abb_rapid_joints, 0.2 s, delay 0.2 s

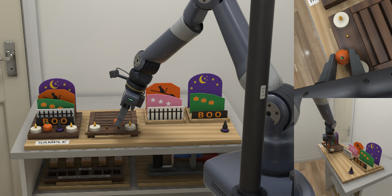R joints -32 41 91 28 30 123, 479 324 77, 17 39 -90, 92 -40 0, 27. Torso joints 512. Camera -976 774 708, 88 -33 -34, -36 -93 -1
MoveAbsJ [-31.8,40.6,90.7,28.5,30.5,123.0], vmax, fine, tool0;
g_MoveTo 27.4;
Set_torso [512.4];

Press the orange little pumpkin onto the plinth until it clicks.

MoveAbsJ [-32.9,46.1,81.2,25.5,33.5,127.5], vmax, fine, tool0;
g_MoveTo 0.0;
